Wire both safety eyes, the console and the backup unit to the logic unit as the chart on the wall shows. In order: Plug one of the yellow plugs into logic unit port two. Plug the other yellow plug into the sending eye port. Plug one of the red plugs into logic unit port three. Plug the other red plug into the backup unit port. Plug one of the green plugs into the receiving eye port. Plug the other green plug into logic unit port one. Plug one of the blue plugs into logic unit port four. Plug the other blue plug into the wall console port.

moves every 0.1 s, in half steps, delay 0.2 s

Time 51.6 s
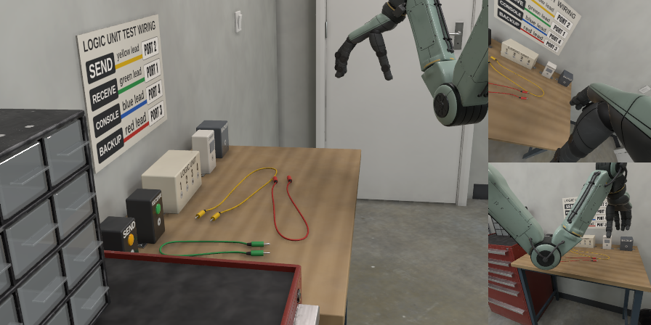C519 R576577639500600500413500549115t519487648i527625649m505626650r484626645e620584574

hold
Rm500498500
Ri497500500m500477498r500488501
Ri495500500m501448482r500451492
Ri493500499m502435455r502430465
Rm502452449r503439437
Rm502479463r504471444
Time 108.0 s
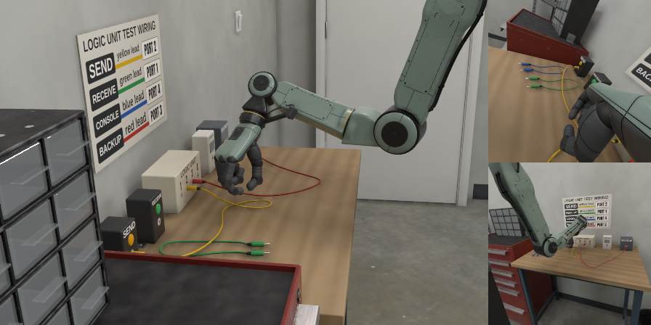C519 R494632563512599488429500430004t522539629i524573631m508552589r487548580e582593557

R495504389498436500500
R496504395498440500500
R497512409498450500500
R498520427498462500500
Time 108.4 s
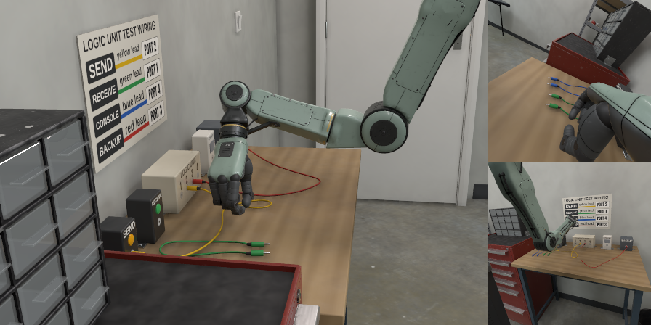C519 R493633539516599495470500405004t522539629i524573631m508552589r487548580e572590553

R499524453498480500500
R498524478
R500518492
hold
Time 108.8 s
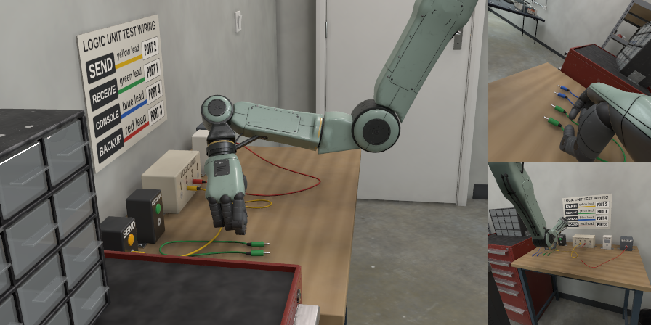C519 R492638525516599499493500400004t522539629i524573631m508552589r487548580e565588548

R500502498
hold
R500500500
hold
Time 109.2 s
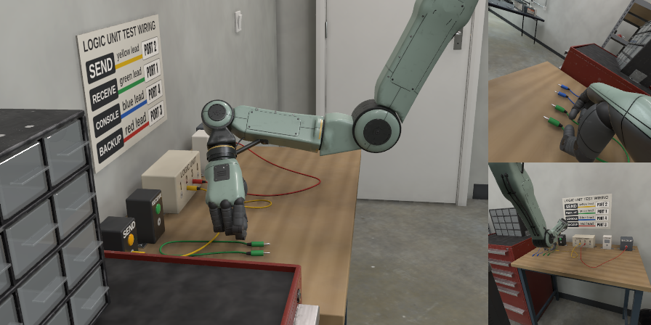C519 R492639524516599498492499400004t522539629i524573631m508552589r487548580e566588548

hold
R500502500
R502516498
R504528497502500500500
R504532497
R504528499
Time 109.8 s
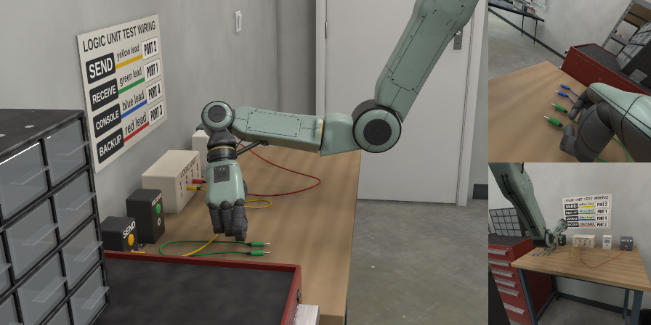C519 R492641524516599498492499400004t522539629i524573631m508552589r487548580e566588548

R512516500
R522504500
R526500499
R520502500
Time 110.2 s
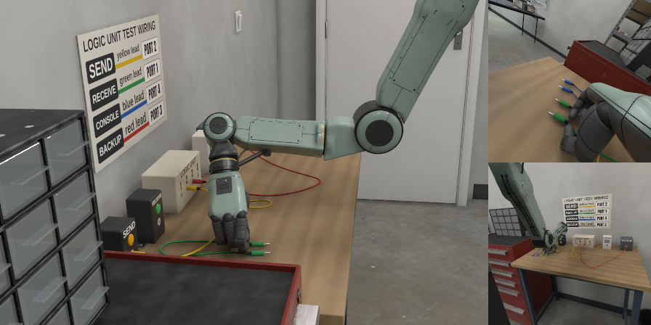C519 R494646524516599499492500400004t522539629i524573631m508552589r487548580e567589547

R510502500
hold
hold
hold
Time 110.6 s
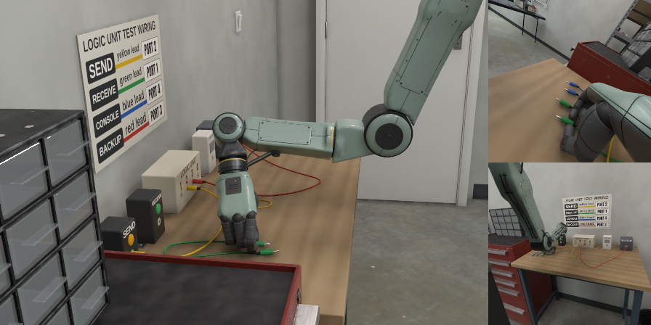C519 R498646524516599499492500400004t522539629i524573631m508552589r487548580e572590547

Ri500498499
Rt500504500i500495500
hold
Rt500504500i500495500
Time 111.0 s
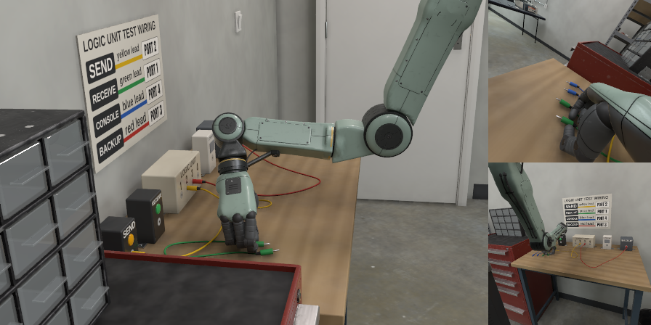C519 R498646524516599499492500400004t522539629i524573631m508552589r487548580e571590547

Rt500503500i501494500
Rt500501499i500497498r500500499
Rt501504498i501495497m500500497r500500497
Rt501507497i501492496m500500496r500500496
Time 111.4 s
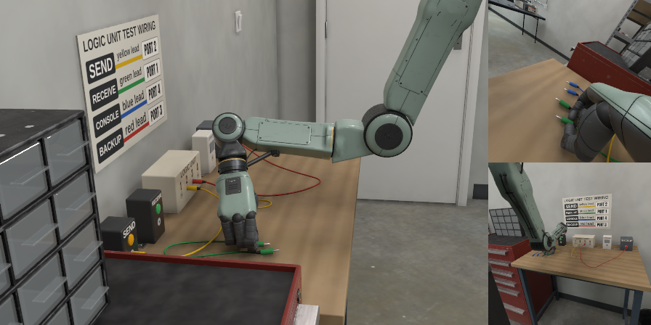C519 R498646524516599499492500400000t522543629i524569631m508552589r487548580e571590547

Rt501507497
Ri501493497m500500496r500500497
Rm500500496r500500497
R500494500t501505498i501495497m500500496r500500497
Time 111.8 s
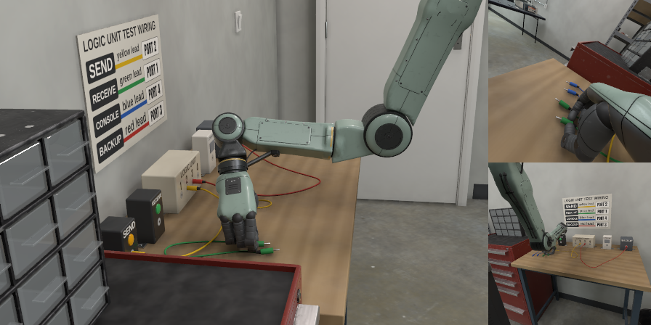C519 R498646524516599499492500400000t522543629i525567631m508552586r487549576e571590547

R500486500t501503499i501497498m500500496r500500497
R500478500m500500496r500501497
R502474500m500501497
R500480500m500501499r500502499
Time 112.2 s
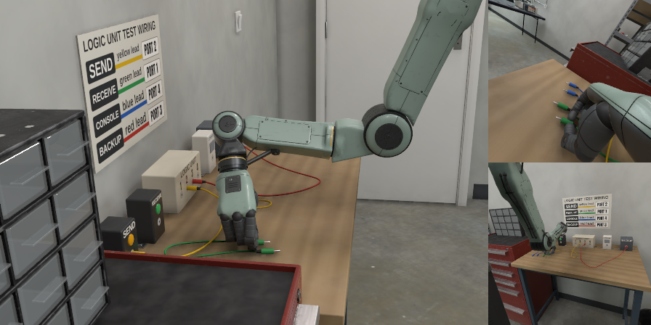C519 R498644524516599499492500400000t522543629i525568631m508552580r487549572e571590547

R500492500
hold
hold
R498492500503510495500t500504498i500495498m500500501
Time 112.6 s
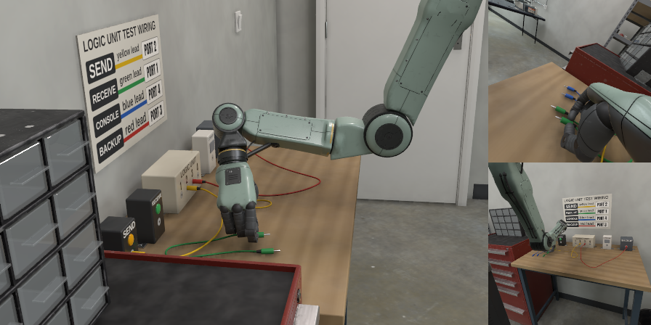C519 R498641524516599499492500400000t522543629i525568631m508553579r487551571e571590547

R494484501509520492500t501508496i501492496
R492476500512530488500t501511494i502489494m500500499r500500499
R490468500513540485500t502513494i503487493m500500498r500500498
R484460499515550485500t502515492i503485491
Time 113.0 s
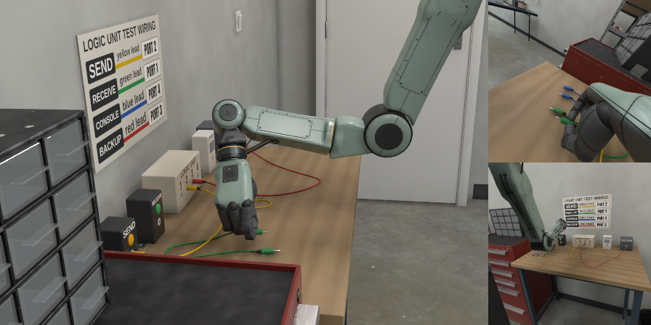C519 R497639524521598501482505402000t522543628i525567631m508553579r487551571e571590547

R483456497517558482500t502517491i502483490m500500498r499501498
R485458495515562481500t503519489i501482488
R484464493511564482500t503521487i502480486m500501499
R486472492511564482500t504522487i503479486
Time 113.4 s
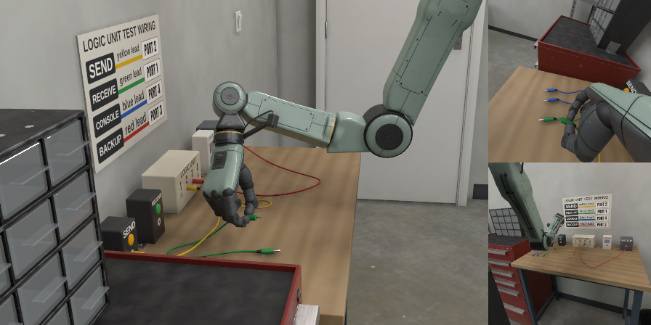C519 R494629523536593500442523422000t522544628i526567631m508553577r486552568e571590546

R488480492508564480500
R488488492506564480500
R489494494506564480500
R487496494504564481500
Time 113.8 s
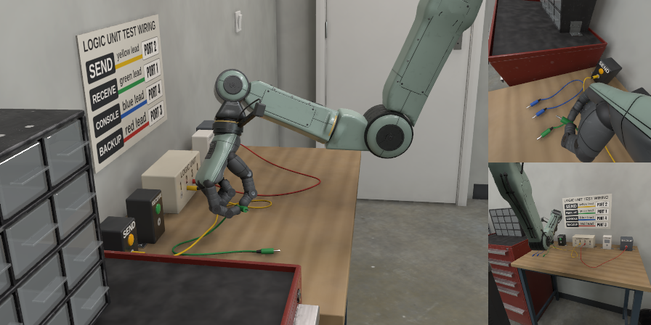C519 R492624521546587485417537459000t522544628i525567631m508554576r486552568e571590544

R485496495505566483500
R481496498505566485500
R481496498504566487500
R478496500502566489500
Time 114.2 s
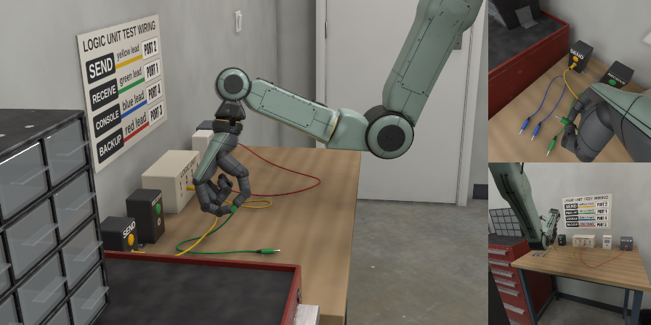C519 R488623519546582465414550505000t522544628i525566631m508554576r486552568e571590543

R478498504502566489500
R479498506502566491500
R479502506502566491500
R482510510502566489500
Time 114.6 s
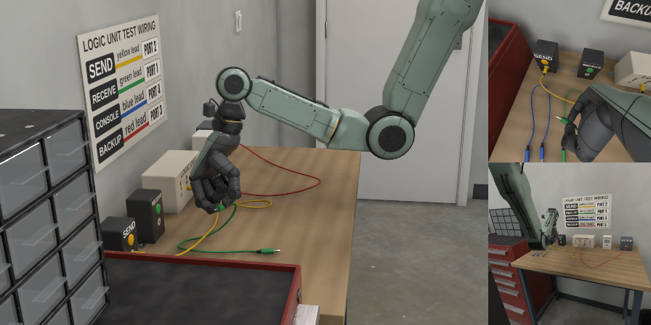C519 R483622519529579446432556546000t522544628i525566631m508554576r486552568e571590542

R484516513504568489500
R489526516506568489500
R494534520506566489500
R500538522508564488500
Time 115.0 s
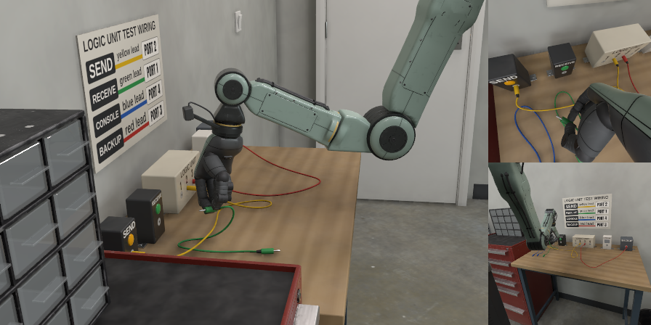C519 R478626522505579439469559575000t522544628i525566631m508554576r486552568e570590541

R503540524510562488500
R505536524508554490500
R506530519509546492500
R505520515507534495500
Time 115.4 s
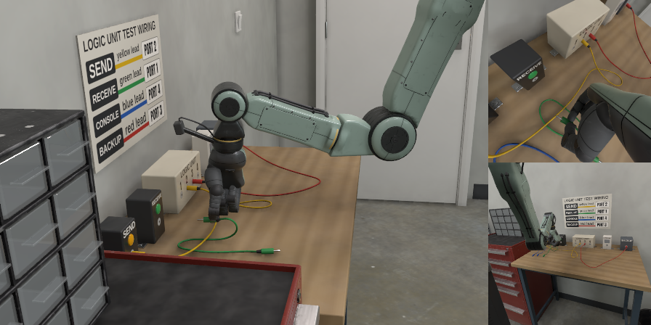C519 R478633527487583445507556583000t522544628i525566631m508554576r486552568e570590540

R504512511506522497500
R503508507504512499500
R500504502502506500500
R500500500
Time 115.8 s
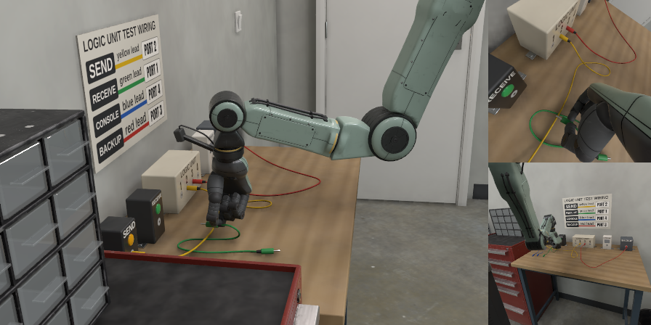C519 R478638530478586453528551581000t522544628i525566631m508554576r486552568e570590539

hold
hold
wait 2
R482500503500498500500
R465500509502494502500
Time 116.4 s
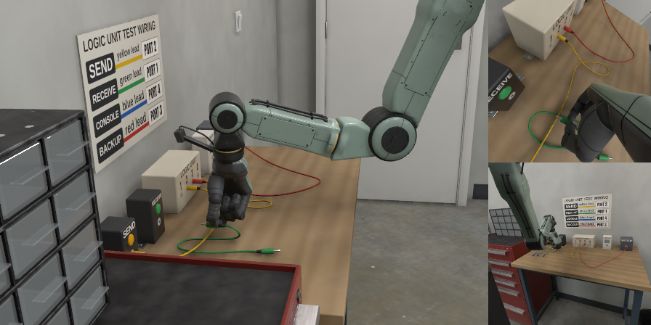C519 R478638530477586454529551581000t522544628i525566631m508554576r486552568e570590539

R451498511502492502500
R443500513501492504500
R440498514
R443498513502498502500
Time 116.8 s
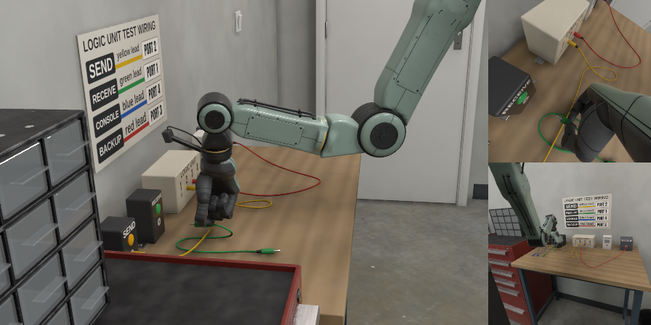C519 R470638532479586454525550583000t522544628i525566631m508554576r486552568e565588539

R451498511
R461500510
R473498507500500502500
R485498505
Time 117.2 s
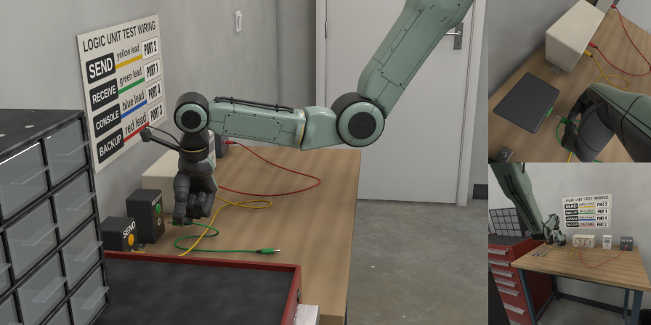C519 R457638535479586454523550583000t522544628i525566631m508554576r486552568e552581540

R490498502
R490500502
R490500502
R492500502
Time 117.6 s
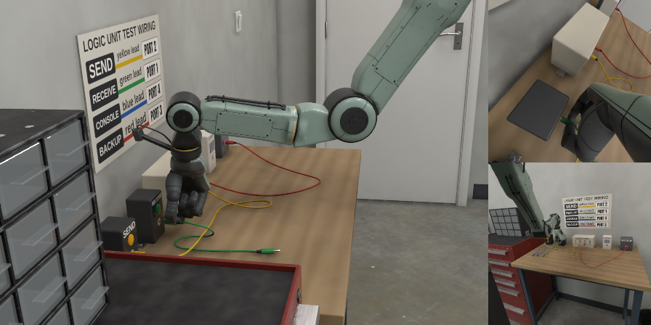C519 R454638536478586454523550583000t522544628i525566631m508554576r486552568e550579540

R494498501
Ri505479485
hold
hold
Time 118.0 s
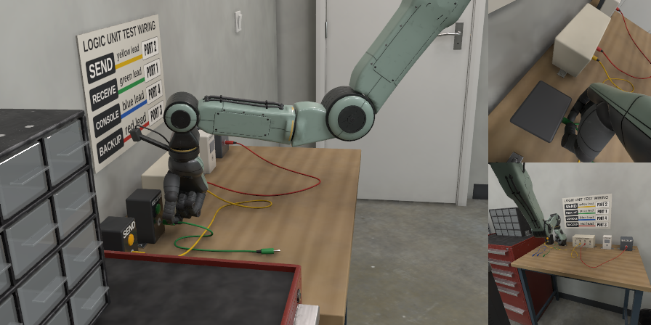C519 R454638536478586454523550584000t522544628i525567631m508554576r486552568e549578540

R490498502
R484498503
R480498504
R480496504
R478496502
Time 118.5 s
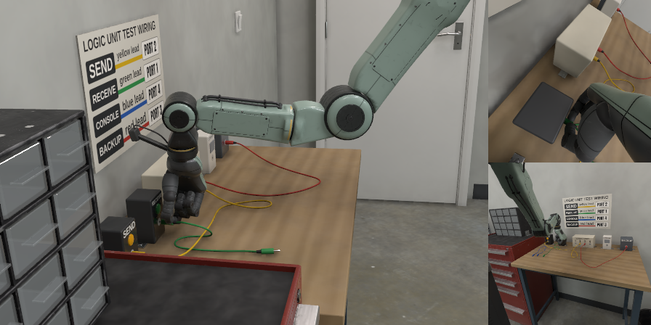C519 R452638536479586454523550584000t521544628i525567631m508554576r486552568e547577540

R474496503
hold
hold
R492498502
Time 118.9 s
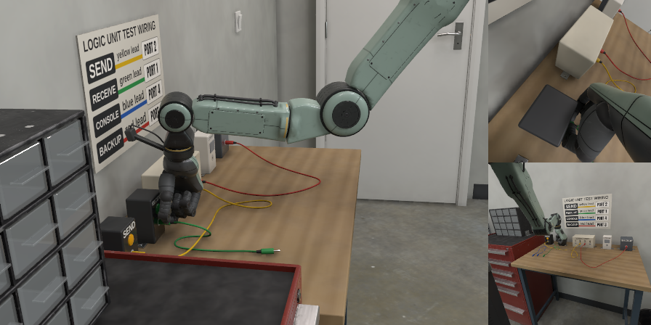C519 R451638536479586454523550583000t520544628i525567631m508554576r486552568e545576540

R500498500
R502498500
R504498499
hold
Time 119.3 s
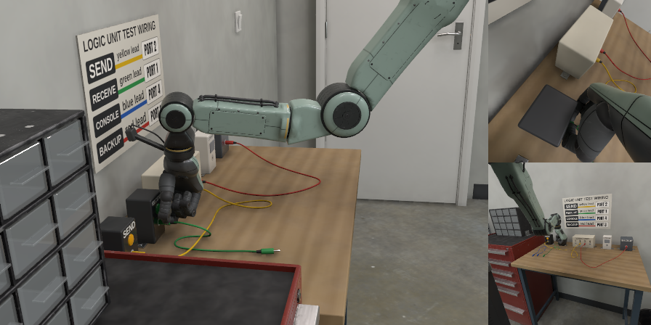C519 R451638536478586454523550583000t521544628i525567631m508554576r486552568e547577540

hold
R500500500t503517491i504484490
Rt501506497i501494497
Rt500499500i500500501
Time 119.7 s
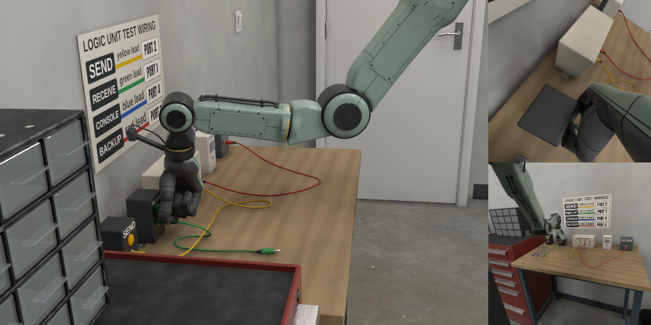C519 R451638536478586454523550584000t522544628i525566631m508554576r486552568e547577540

R498500500i500501500
Rt500499500
R502498498t500499500i500501499
R517490495500498500500t501497499i500503499
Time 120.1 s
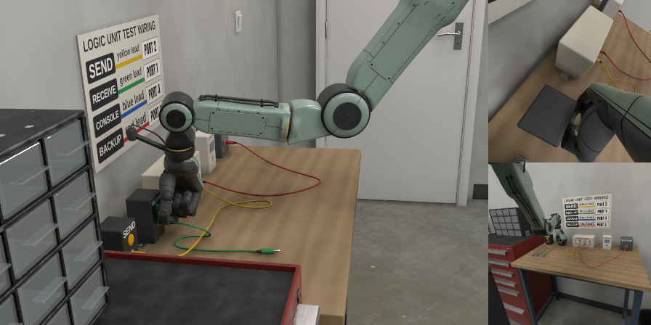C519 R451638537478586454523550583000t521542629i524568632m508554576r486552568e547577540

R531482494500494500500t500495500i499506499m500499504r500499503
R529482494504480499500t500497500i499506499m500499507r500499506
R521486494506462499500t500499501i499503500m500500507r500499506
R519488494508448500500t500501500m500500507r500499506
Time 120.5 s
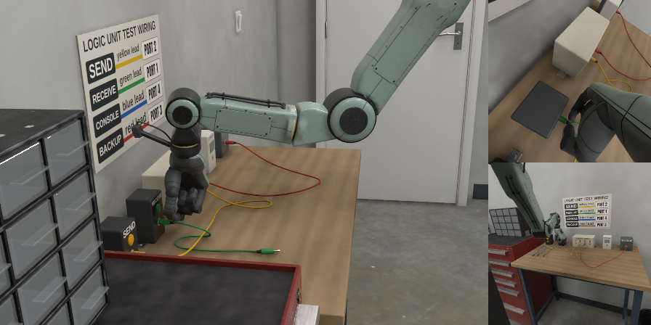C519 R456635535481587454516549586006t522538628i524574631m508553580r486551571e551580540

R519488494509440502500i500498500m500499506r501499505
R523488492509438502500m500500503r501498505
R524488489509436504500i500499500m500500502
R528492488509436504500m500500502
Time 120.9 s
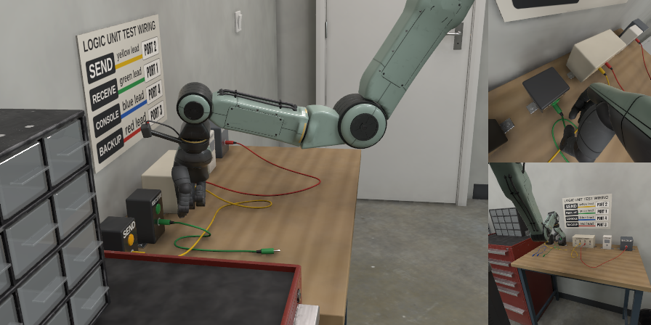C519 R461632534498589455483544588005t522539628i524574631m508553587r486550577e555582540

R528494486507436507500
R526496485507436507500
R528498484505436507500
R527500483503436507500
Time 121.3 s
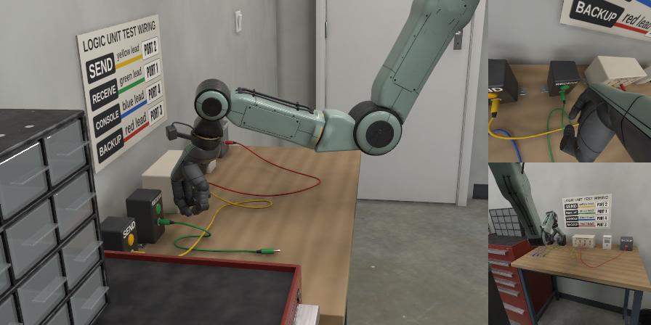C519 R468631531516593467436536568005t522539628i524574631m508552589r487548579e565588540

R527500483504436509500
R529502482502436510500
R530502484500436510500
R530502484500436510500
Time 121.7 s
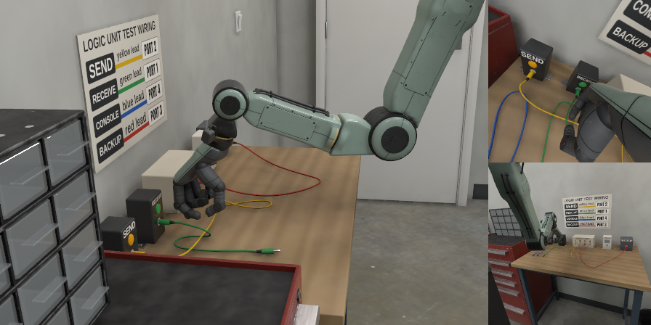C519 R475631528523595480409529530005t522539628i524574631m508552589r487548579e573591541

R529504482498436511500
R529504482496436509500
R530504484496436509500
R530504484495436507500
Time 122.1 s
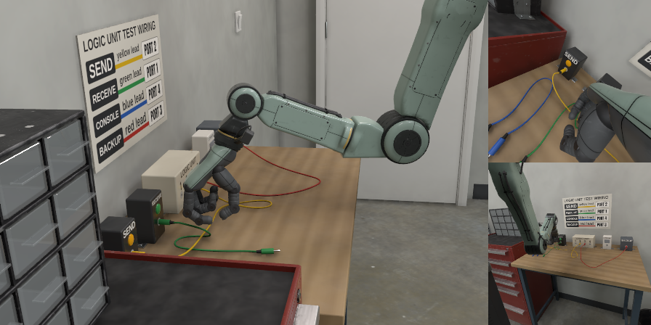C519 R481631524523597491404521482005t522539628i524574631m508552589r487548579e579593543

R530504484493436507500
R528504484491436508500
R530506484491436506500
R528508486491436504500
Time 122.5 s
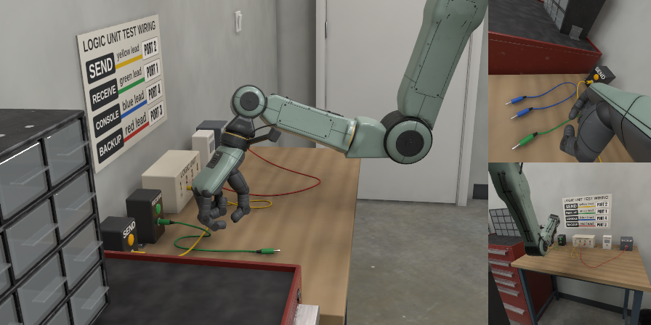C519 R487632522519598497420514442005t522539628i524574631m508552589r487548579e580593544

R528510486490436502500
R526512487490436502500
R522514488492440500500
R518516490492448500500
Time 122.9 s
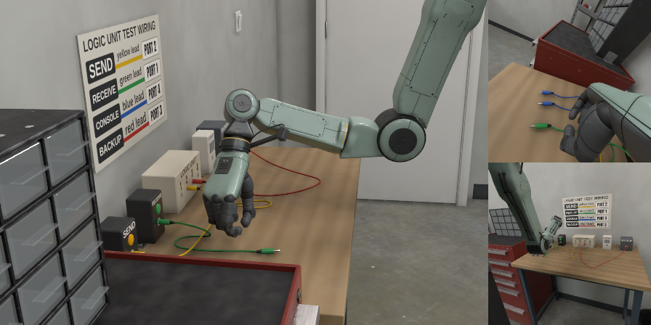C519 R493634518516599499457506410005t522539628i524574631m508553589r487548579e577593545

R513516493492456500500
R509516496495472497500
R506514497498486498500
R504510499500492500500
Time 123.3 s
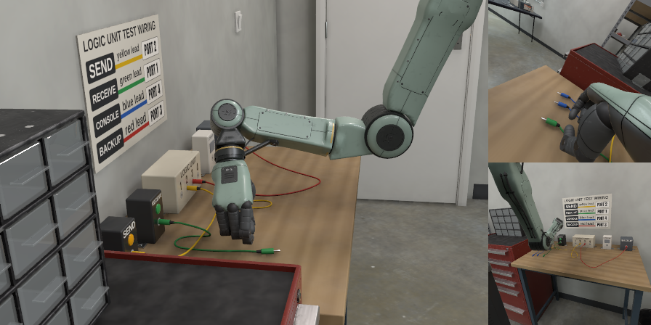C519 R496638516515599499492501400005t522539628i524574631m508553589r487548579e571590545

R502506500500496500500
hold
hold
hold
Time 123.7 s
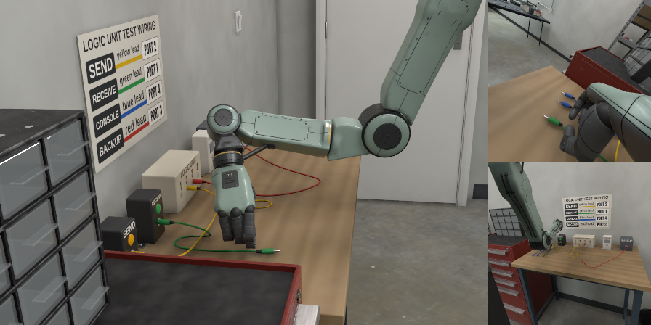C519 R497640516516599500498500400005t522539628i524574631m508553589r487548579e569590545

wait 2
R514504499
R526510497
R528520497
R522526498
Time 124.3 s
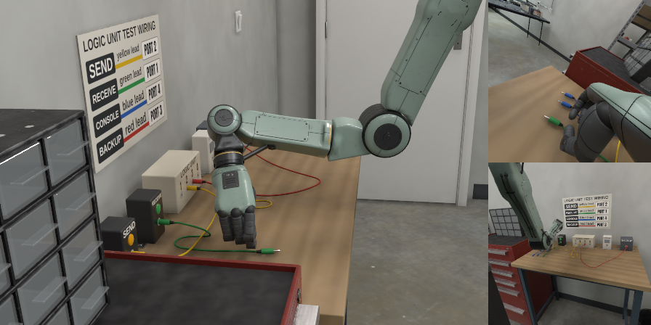C519 R498640516516599500498500400005t522539628i524574631m508553589r487548579e570590545

R514526499
R504520501
R500512500
R500504500
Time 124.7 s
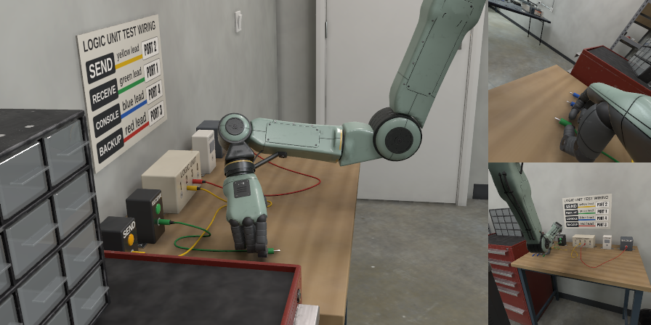C519 R503645515516599500498500400005t522539628i524574631m508553589r487548579e575592544

hold
hold
Rt500501501i500498500
Rt501504501i501495500
hold
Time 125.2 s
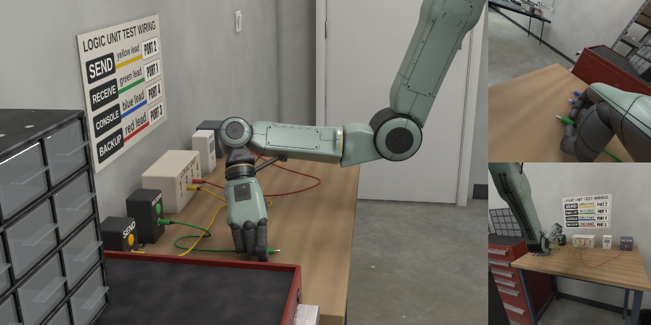C519 R503647515516599500498500400005t522539628i524573631m508553589r487548579e575592544

Rt500504500i501495500
Rt500499499i500499499
Rt500501498i500497498m500500499r500500499
Rt501504497i501495497m500500496r500500497
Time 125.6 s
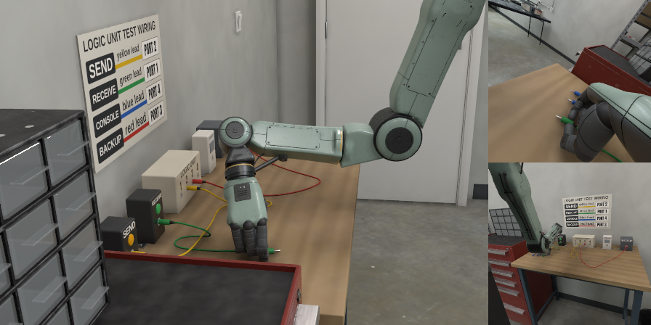C519 R503646515516599500498500400000t522542629i525570631m508553589r487548579e575592544

Rt501506497i501494497r500500496
Rm500500496
R500498500t501506498i501495498m500500496r500500497
R500496500m500500496r500500497
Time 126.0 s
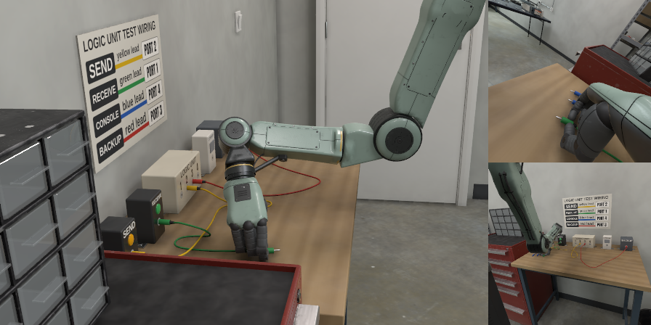C519 R503647515516599500498500400000t523542628i525568630m508553586r487548577e575592544

R500492500m500500496r500500497
R500486500i501494497m500500496r500501497
R500476500r500501497
R500472500t501506498m500500497r500501497
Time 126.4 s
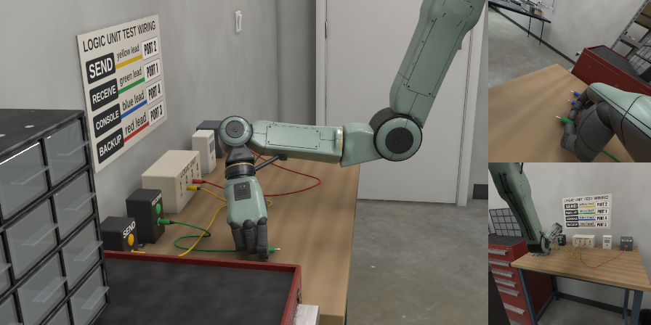C519 R503646515516599500498500400000t523543628i525568630m508553581r487548573e575592544

R500482500
Rm500501498r500501498
hold
hold
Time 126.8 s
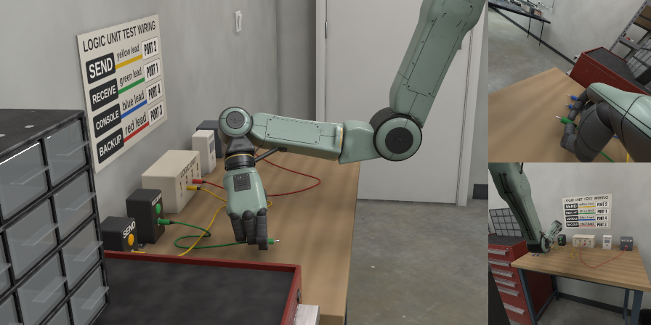C519 R503641515516599500497500400000t523543628i525568630m508553578r487549569e575592544

R495490517t501512494i502489494m500500501r499501500
R490480534500502498500t502519490i503482489
R486478543500512498500t503522488i504480487
R486482545500526500500i503479487m500500499
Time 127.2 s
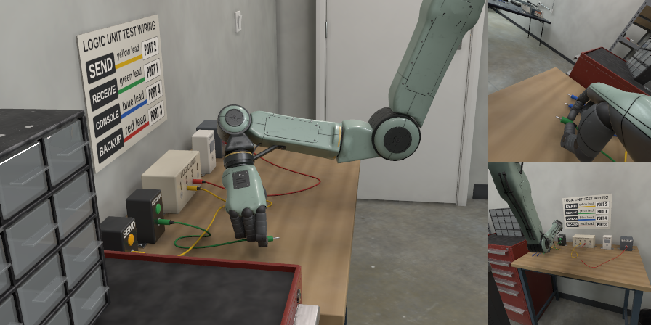C519 R502639518516599500497500400000t522544628i525567630m508554577r486551568e575592545

R490488541498544500500i504479486r500501499
R492492534496558501500
R494494532496566503500
R494494532498568502500
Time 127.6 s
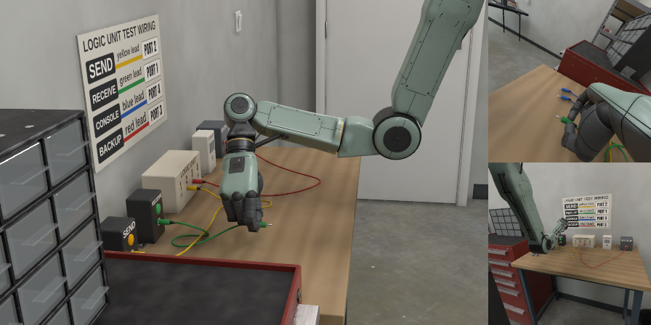C519 R499636528515599492466498406000t522545628i525567631m508554576r486552568e580593548

R494496532498568502500
R492498532499568504500
R494500532499568504500
R496500531501568506500
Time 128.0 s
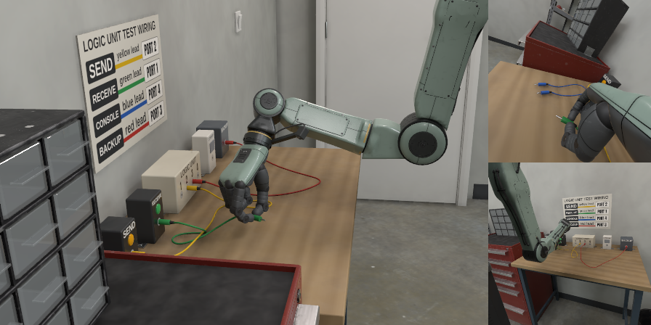C519 R498635534509598485428496431000t522545628i525567631m508554576r486552567e591596547

R494500530501568506500
R493500528501566506500
R495500527501564504500
R495500525501560504500
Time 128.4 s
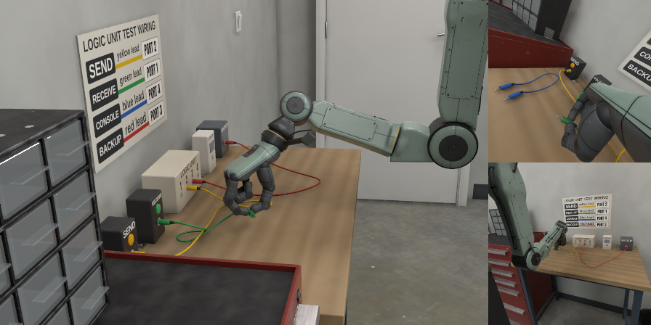C519 R495635541496598483402493482000t522545628i525567631m508554576r486552567e609597543

R494500523503558506500
R494500523503556506500
R494502522503554504500
R494502522505554503500
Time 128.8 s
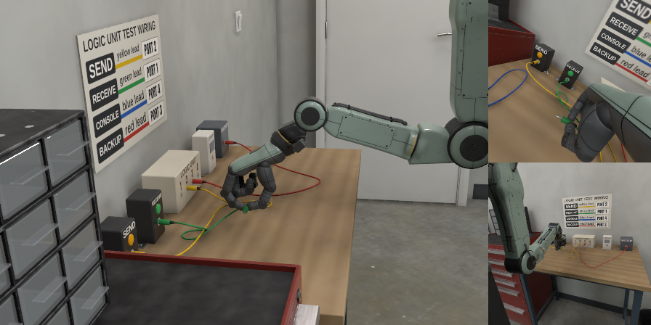C519 R494635547488598486403491521000t522545628i525567631m508554576r486552567e615597542

R494502522504554501500
R492502522504556501500
R490502522505560503500
R490504524505562503500
